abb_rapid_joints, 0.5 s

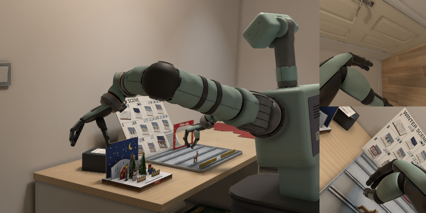R joints 33 59 -19 115 64 -88 69, 536 -297 95, 10 0 -99, 99 -1 10, 6, tips 13 32 103, 18 49 104, 4 52 105. L joints 101 90 -88 113 106 -122 120, 478 431 233, -23 29 -93, -73 -68 -3, 81, tips 13 10 103, 18 -89 104, 3 -90 105. Torso joints 215. Base. Camera -348 1404 508, 52 -84 -13, -85 -53 4
T_ROB_R: MoveAbsJ [32.6,58.6,-18.9,115.2,63.7,-88.3,68.7], vmax, fine, tool0;
T_ROB_R: g_MoveTo 6.4;
T_ROB_R: Set_thumb [13.2,31.8,103.0];
T_ROB_R: Set_index [17.7,49.4,104.1];
T_ROB_R: Set_middle [3.6,52.3,104.6];
T_ROB_L: MoveAbsJ [100.9,90.3,-88.0,113.4,105.7,-121.6,120.4], vmax, fine, tool0;
T_ROB_L: g_MoveTo 80.6;
T_ROB_L: Set_thumb [12.9,10.4,103.1];
T_ROB_L: Set_index [18.2,-89.1,104.3];
T_ROB_L: Set_middle [3.4,-89.6,105.5];
Set_torso [215.4];
Set_base [0.0,0.0,0.0];

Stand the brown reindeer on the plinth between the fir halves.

T_ROB_R: MoveAbsJ [29.3,62.8,-15.7,110.8,68.4,-83.4,61.3], vmax, fine, tool0;
T_ROB_R: g_MoveTo 13.0;
T_ROB_R: Set_thumb [12.9,26.6,104.5];
T_ROB_R: Set_index [17.7,52.0,104.9];
T_ROB_R: Set_middle [3.7,52.4,105.1];
T_ROB_L: MoveAbsJ [100.9,90.2,-88.0,113.4,105.7,-121.6,120.4], vmax, fine, tool0;
T_ROB_L: Set_thumb [12.9,10.7,103.1];
T_ROB_L: Set_index [18.2,-89.3,104.3];
T_ROB_L: Set_middle [3.4,-89.8,105.4];
Set_base [0.0,0.1,0.0];
